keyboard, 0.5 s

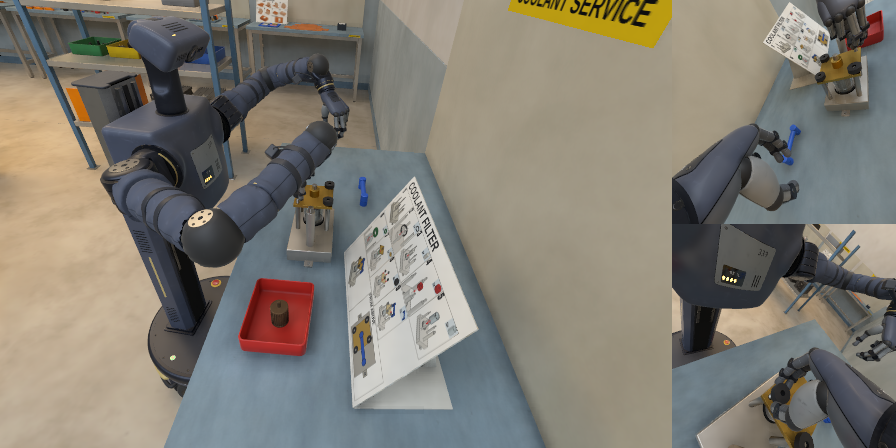R -72 482 739, 0 100 0, -42 0 91, 22, tips 14 27 124, 24 64 126, 6 64 125, -10 43 56, -22 42 51. L 14 454 1077, 0 100 0, -65 0 76, 33, tips 15 -23 124, 24 -71 125, 7 -71 125, -9 -40 66, -21 -39 60. Base. Camera 1497, 4 62 78, 100 -6 0

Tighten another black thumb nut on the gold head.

R> a1 f12 w1 e17 x15
